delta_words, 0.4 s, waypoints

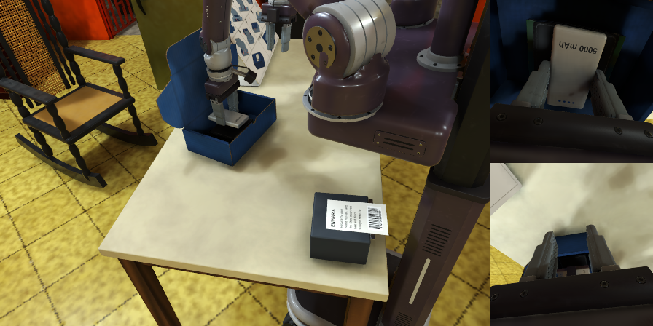R 53 458 1054, -9 98 -15, 84 0 -54, 40. L -111 565 863, 0 100 0, -54 0 -84, 55. Base. Camera 634, -7 66 75, 99 11 0

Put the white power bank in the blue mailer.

R right 0 tipaway 1 cw 1 L right 1 down 19 near 1 ccw 1 close 10 B500500500
